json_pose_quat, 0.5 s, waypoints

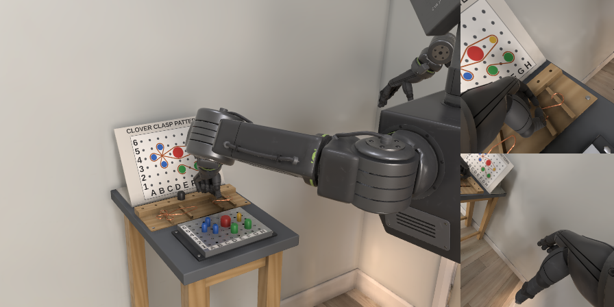R 388 -416 1033, 0 0 -100, 100 0 0, 81, tips 13 -10 103, 18 89 104, 3 90 105, -11 90 102, -24 88 86. L 640 46 802, -20 -12 -97, -94 32 15, 0, tips 15 -31 90, 15 -49 91, 5 -36 61, -8 -33 53, -18 -34 47. Base. Camera -249 802 1378, 69 -63 -35, -67 -74 1
{"right": {"position": [0.388, -0.416, 1.033], "rotation": [0.002, -0.707, -0.707, 0.000], "gripper": 0.081, "thumb": [0.013, -0.010, 0.103], "index": [0.018, 0.089, 0.104], "middle": [0.003, 0.090, 0.105], "ring": [-0.011, 0.090, 0.102], "little": [-0.024, 0.088, 0.086]}, "left": {"position": [0.640, 0.046, 0.802], "rotation": [0.116, 0.583, -0.804, -0.009], "gripper": 0.000, "thumb": [0.015, -0.031, 0.090], "index": [0.015, -0.049, 0.091], "middle": [0.005, -0.036, 0.061], "ring": [-0.008, -0.033, 0.053], "little": [-0.018, -0.034, 0.047]}, "base": [0.000, 0.000, 0.000]}

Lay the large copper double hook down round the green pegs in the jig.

{"right": {"position": [0.387, -0.416, 1.033], "rotation": [0.001, -0.707, -0.707, 0.002]}, "left": {"position": [0.636, 0.040, 0.803], "rotation": [0.082, 0.428, -0.899, 0.039], "index": [0.016, -0.049, 0.091], "ring": [-0.008, -0.034, 0.055], "little": [-0.019, -0.034, 0.048]}, "base": [0.000, -0.001, 0.000]}
